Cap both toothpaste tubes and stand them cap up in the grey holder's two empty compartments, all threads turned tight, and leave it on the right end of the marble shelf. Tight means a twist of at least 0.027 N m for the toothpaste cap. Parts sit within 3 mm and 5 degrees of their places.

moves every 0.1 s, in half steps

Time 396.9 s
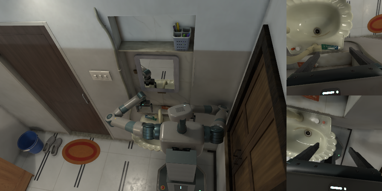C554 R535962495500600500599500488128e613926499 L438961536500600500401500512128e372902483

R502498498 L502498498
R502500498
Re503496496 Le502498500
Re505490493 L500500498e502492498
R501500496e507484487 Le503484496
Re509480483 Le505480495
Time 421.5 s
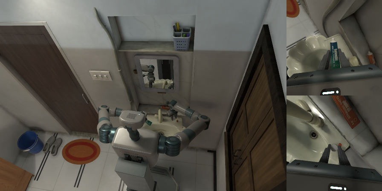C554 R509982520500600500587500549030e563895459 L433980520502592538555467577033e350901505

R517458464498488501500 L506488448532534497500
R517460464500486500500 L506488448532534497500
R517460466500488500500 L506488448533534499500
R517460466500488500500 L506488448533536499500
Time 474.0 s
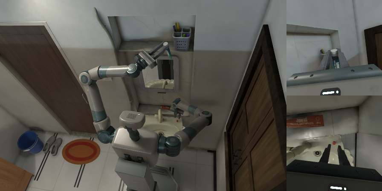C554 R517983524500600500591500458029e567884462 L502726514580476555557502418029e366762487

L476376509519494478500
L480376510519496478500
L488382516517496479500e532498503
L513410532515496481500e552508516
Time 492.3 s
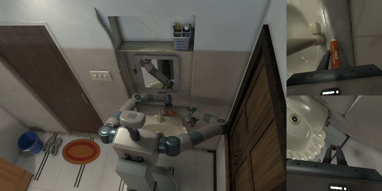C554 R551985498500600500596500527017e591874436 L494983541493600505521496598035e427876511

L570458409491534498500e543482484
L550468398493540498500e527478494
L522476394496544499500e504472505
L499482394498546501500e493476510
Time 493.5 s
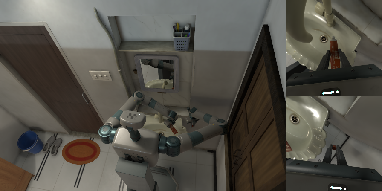C554 R551985498500600500596500527017e591874437 L498976497493599514583498555035e432867512

L482496445517544508500e509532487
L483496447517544508500e508536485
L483496447517544508500e508534485
L483498449519544507500e508538483
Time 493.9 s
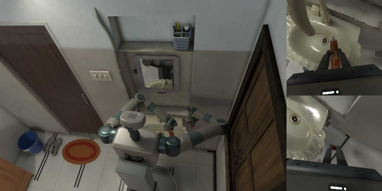C554 R551985498500600500596500527017e591874437 L495976488494596526595497532035e433872509

L484496452518544505500e508536483
L485498456520542505500e503542482
L488498464521542502500e499542484
L489500470523542500500e496544485
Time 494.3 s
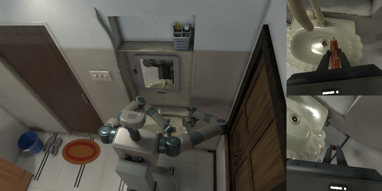C554 R551985498500600500596500527017e591874437 L493976482500593538600497507035e434879507

L489498476522540498500e490542488
L491498482524540495500e485542490
L492500486525540493500e479542491
L493500491527540492500e475542493
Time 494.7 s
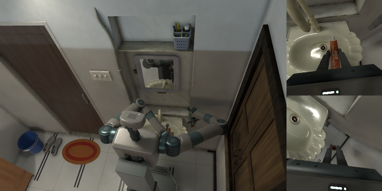C554 R551985498500600500596500527017e591874437 L492976479513586549598495483035e432886505

L494500493526538490500e470542496
L495500495526538490500e466540497
L495500495526538488500e462538498
R496494499 L495500495526540488500e460534499
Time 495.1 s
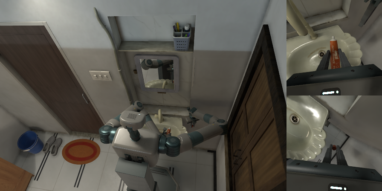C554 R551985498500600500596500527017e591874437 L492977478529577556592494460035e426893504

R485482492500494500500 L494498493526540488500e458534499
R472464481500488500500 L494498493526538490500e455532502
R456442471500482500500 L496498493526538488500e451532502
R446428463500476500500 L496498493525538487500e445530503
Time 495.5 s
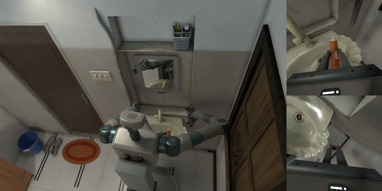C554 R547979496500600501594500533017e592872436 L491977477547566558580496440035e419898504

R438420459498472501500 L498496494522538483500e438526507
R434420459498470499500 L496494493521536479500e429526508
R428424460498470501500 L498490494519536474500e424524509
R421432464500468500500 L500490494516536470500e417524507
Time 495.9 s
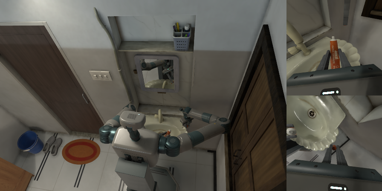C554 R536966489500600500587500549017e593867436 L491976477566553554565496424035e408903505

R413444466500466500500 L501490496516534468500e410524505
R406454471500464500500 L501486498513534467500e407520502
R401462472498462501500 L501486496513532467500e408520499
R397468475498462501500 L499484496513534467500e412518496
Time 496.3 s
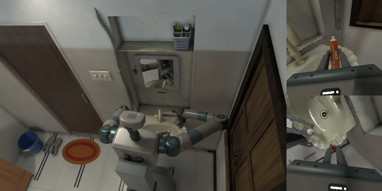C554 R521959485500600500575500566017e590865442 L492974476583535543548492413035e393907505

R397470475498462501500 L499486496513532467500e417520493
R399470475500462500500 L499486496513534465500e422518489
R399470475500462500500 L498486494511532466500e431518484
R400470477500462500500 L496484493512532468500e441516484
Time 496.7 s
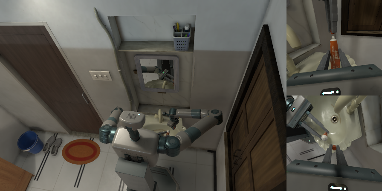C554 R504954481500600500559500581017e583866453 L492972476595515528529491405035e380911503

R400470477500464500500 L495486491511530472500e453516482
R402472478498464501500 L494490493510526476500e465516485
R415474481500470500500 L496492495508518483500e480512489
R433480484500476500500
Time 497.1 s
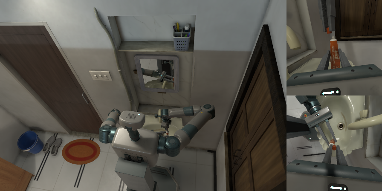C554 R488949478500600500541500591017e572866466 L491971475599501515515493401035e373913501

R457486489500484500500
hold
hold
hold
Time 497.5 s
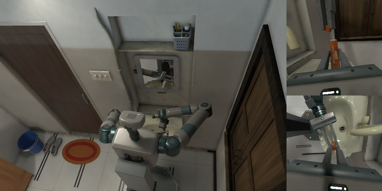C554 R485948477500600500537500593017e567866470 L491970475599500514514494401035e373913501

hold
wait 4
R501500496 L501500498
hold
hold
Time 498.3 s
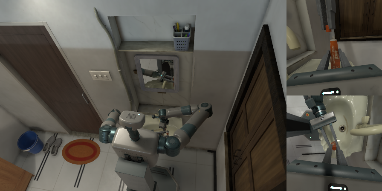C554 R485949477500600500537500593017e567866470 L492971475599500514514494401035e373913500

hold
hold
R510504493500496500500
R521510488502492499500
R529516484502488499500
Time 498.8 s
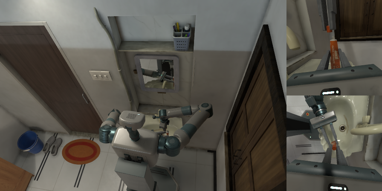C554 R486949476500600500535500594017e569866469 L492971475599500514514493401035e373914500

R527518484502488499500
R518518489
R509518495
R502516499
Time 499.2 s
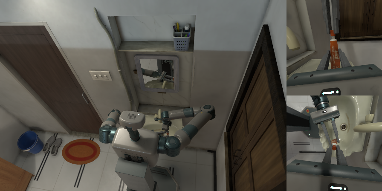C554 R490953474500600501530499595017e572867465 L492971475599500514514494401035e373913500

R498514501
R498508499
hold
hold
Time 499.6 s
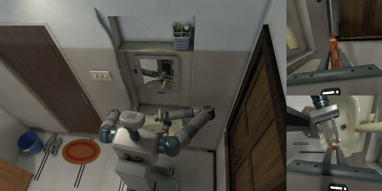C554 R490955474500600501530499595017e571868465 L492971475599500514514493401035e373913500

R499500498501546502500
R499500498501594502500
R499500498501630502500
R498500499501642502500
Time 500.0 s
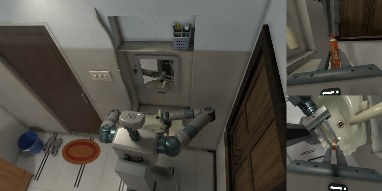C554 R490955474500600500565500576017e572873463 L492971475599501514514494401035e373913500

R498500499501644502500
R498500499501644502500
R498500499501644502500
R498500499501644502500
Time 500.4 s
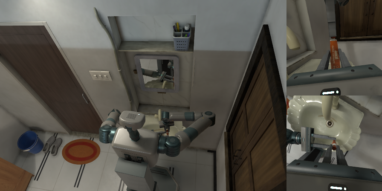C554 R490955474500600500600500503017e573881458 L492971475599500514514494401035e373913500

R498500499501644502500
R498500499502644501500e495546476
R498500499502644501500
R498500499501644502500
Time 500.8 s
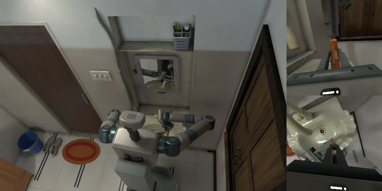C554 R490955474500600501569500428017e572890454 L492971475599500514514494401035e373914500

R498500499501644502500
R498500499501644502500
R498500499502644501500
R498500499502646501500
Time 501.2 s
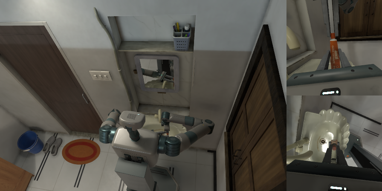C554 R490955474500600500493500400017e570898450 L492971475599500514514494401035e373914500

R499500498502646501500
R499500498501644502500
R499500498501644502500
R498500499501644502500
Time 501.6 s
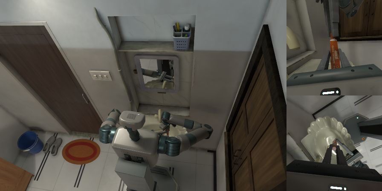C554 R490955474500600500421500438017e566908444 L492971475599501514514494401035e373914500

R498500499502644501500
R498500499502644499500
R498500499500644500500e466548470
R498500499501644502500e478530481
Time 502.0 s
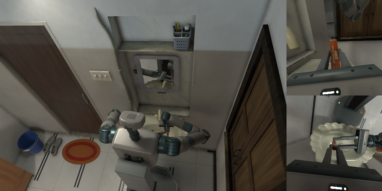C554 R490955474500600501401500517017e560917439 L492971475599500514514494401035e373914500

R498500499501644502500e491512490
R499500498501644502500e498504499
R499498498501644502500e500500500
R498498499501638502500e502500499
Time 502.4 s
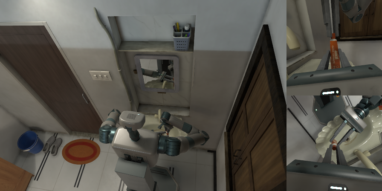C554 R490955474500600500446500584017e559919437 L492971475599501514514494401035e373914500

R498498499502598501500
R498500499502554499500
hold
R498498499500504500500
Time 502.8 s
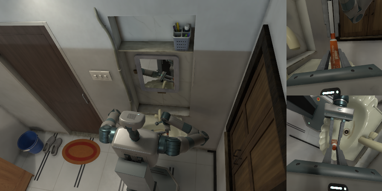C554 R490955474500600501487499599017e559920437 L492971475599500514514494401035e373914500

R499498498
hold
hold
R499500498500500500510
R498500499500500500509
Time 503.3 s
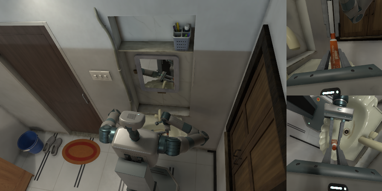C554 R490955474500600500487500599027e559920437 L492971475599500514514494401035e373913500

hold
R498498499
R499498498502476499500e527464521
R499498498502436499500e555418547
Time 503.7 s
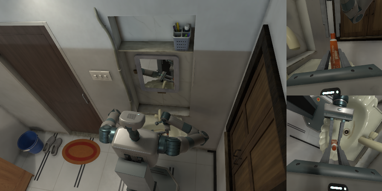C554 R490955474500600500485500599026e559919438 L492971475599500514514493401035e373914500

R501498498500396500500
R501498498498372501500e547412549
R499498496498362501500
R499496498500360500500
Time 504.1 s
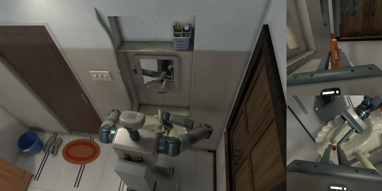C554 R490955474500600501428500569026e568904446 L492971475599500514514493401035e373914500

R497496497500360500500
R497498497499360498500e517444530
R499498498499360498500
R499498498499360498500
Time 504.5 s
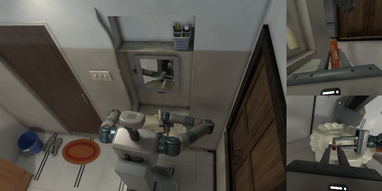C554 R490955474500600501400500495026e570895451 L492971475599500514514494401035e373913500

R499498498499360498500
R497498497500360500500
R498498499500360500500e510448526
R499498498500360500500
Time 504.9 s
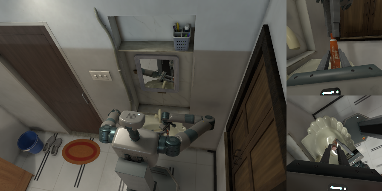C554 R490955474500600501435501424026e572887455 L492971475599500514514493401035e373913500

R499498498499360498500e505456524
R499498498499364498500
R498498499499368498500
R499498498499366498500
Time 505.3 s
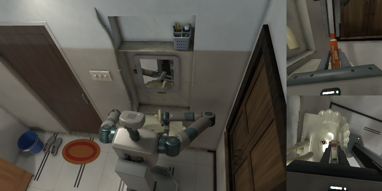C554 R490955474500600501508501400026e573880459 L492971475599500514514493401035e373913500

R499498496499364498500
R499498498499360498500
R499498498499374498500
R498498499499414498500
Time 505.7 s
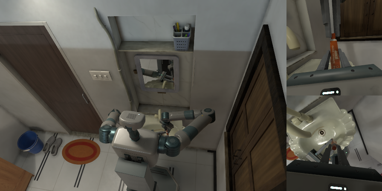C554 R490955474500600501576501435026e572873463 L492971475599500514514494401035e373913500

hold
R499498498500486500500
R499498498500498500495
hold
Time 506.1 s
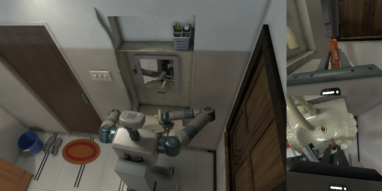C554 R490955474500600501587500451021e572872463 L492971475599500514514493401035e373913500

R498498499500500500495
hold
R498498499500500500495
hold
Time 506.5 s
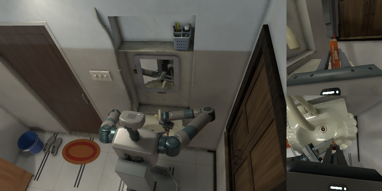C554 R490955474500600501587500451017e572872464 L492971475599500514514493401035e373914500

R499498498500514500500
R499500498501554502500
R499500498501596502500e503530482
R499500496501626502500
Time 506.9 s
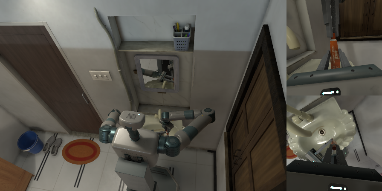C554 R490955474500600501566500425017e572874462 L492971475599501514514493401035e373913500

R498498499501638502500
R498498499501640502500
R498498499501640502500e501546475
R498500499501640502500
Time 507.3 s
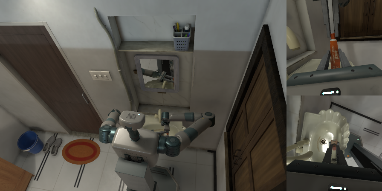C554 R490955474500600500491500400017e572882458 L492971475599500514514494401035e373913500

R498500499502640501500
R498500499502642501500
R499498498502642501500
R499498498501640502500e492546473
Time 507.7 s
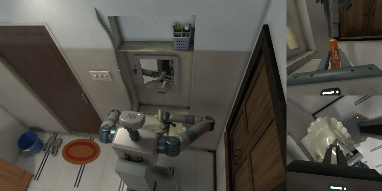C554 R490955474500600501421501438017e572891454 L492971475599500514514494401035e373913500

R499498498501640502500
R498500499501640502500
R498500499501640502500
R498500499500640500500
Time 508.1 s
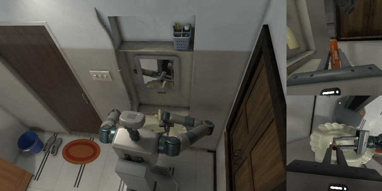C554 R490955474500600500401500514017e570899449 L492971475599500514514494401035e373913500

R498498499500640500500e482548474
R498498499500642500500
R498498499502640501500
R498500499502640501500 L499498498
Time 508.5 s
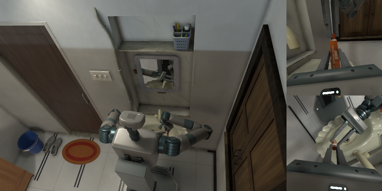C554 R490955474500600500442500582017e566907444 L492971475599500514514494401035e373913500

R498498499502628501500
R497498497501588502500
hold
R499500498500514500500
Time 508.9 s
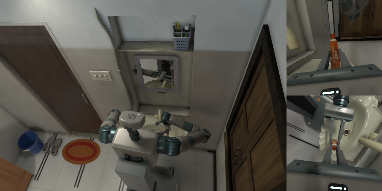C554 R490955474500600501486499599017e562915440 L492971475599500514514494401035e373913501

hold
hold
L500498500499498498510
hold
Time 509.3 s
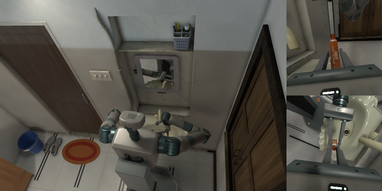C554 R490955474500600501487499599017e562915440 L492971475599500514514493401045e373913500

L499498498
R499496498500502500500e506490507 L501482498502500501500e488496501
R499496498500504500500e509484510 L505458496507500502495e472492504
R499496498500508500500e510480514 L508440498511500503500e459492501
